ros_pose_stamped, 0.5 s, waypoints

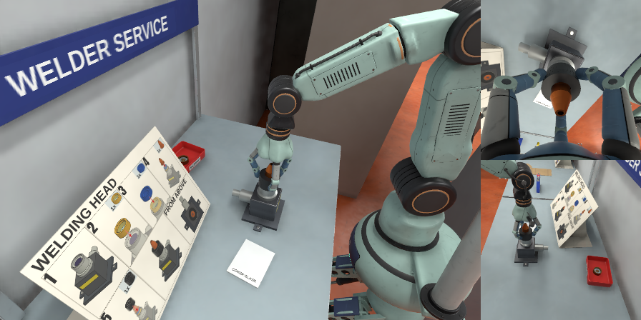R 345 63 145, 1 0 -100, -99 14 -1, 53, tips 0 -34 146, 30 17 146, -29 17 146. Base. Camera 281 631 667, 20 -75 -64, -95 -30 6
pose: {position: {x: 0.3454, y: 0.0632, z: 0.1447}, orientation: {x: -0.655, y: 0.756, z: -0.004, w: 0.001}}
gripper: {position: 0.0525}
thumb: {thumb_x: 0.0000, thumb_y: -0.0341, thumb_z: 0.1460}
index: {index_x: 0.0305, index_y: 0.0166, index_z: 0.1462}
middle: {middle_x: -0.0293, middle_y: 0.0170, middle_z: 0.1460}
base: {forward: 0.0000, left: 0.0000, turn_left: 0.000}

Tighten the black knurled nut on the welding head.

pose: {position: {x: 0.3463, y: 0.0634, z: 0.1452}, orientation: {x: -0.203, y: 0.979, z: -0.003, w: 0.006}}
gripper: {position: 0.0375}
thumb: {thumb_x: 0.0000, thumb_y: -0.0202, thumb_z: 0.1415}
index: {index_x: 0.0111, index_y: 0.0074, index_z: 0.1389}
middle: {middle_x: -0.0112, middle_y: 0.0064, middle_z: 0.1385}
base: {forward: 0.0002, left: -0.0002, turn_left: 0.000}
